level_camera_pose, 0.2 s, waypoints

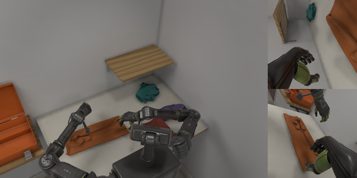R 5 1299 985, -14 99 5, -92 -15 37, 45, tips 15 17 125, 21 77 125, 4 77 125, -13 77 122, -28 79 109. L -289 1272 1070, -50 70 51, -70 2 -72, 44, tips 15 -17 124, 21 -77 125, 4 -77 125, -13 -78 122, -28 -80 109. Base. Camera 1429, 3 70 72, 100 -5 0
R501825496486599505408485537045t500500500i500500500m500500500r500500500l500500500 L428818518450570551430502428044t500500500i500500500m500500500r500500500l500500500 B500500500

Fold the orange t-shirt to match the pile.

L430822512468589531444508417045i500501500
